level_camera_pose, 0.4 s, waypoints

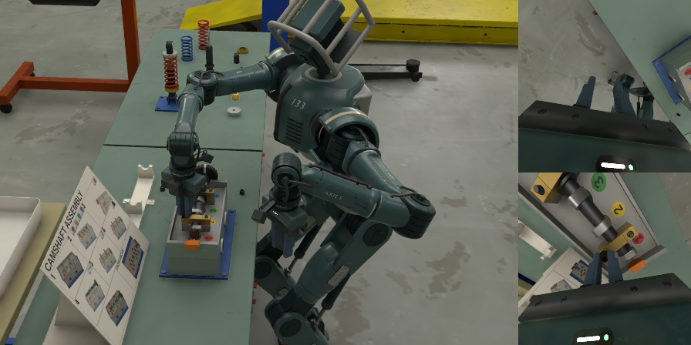R -175 1074 1441, 0 100 0, 86 0 -51, 12. L 73 987 1196, 0 100 0, -57 0 82, 33. Base. Camera 1229, 1 55 84, 100 -2 0
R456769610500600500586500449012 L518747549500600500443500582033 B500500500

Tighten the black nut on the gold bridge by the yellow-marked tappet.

R457769611500600500520500402000
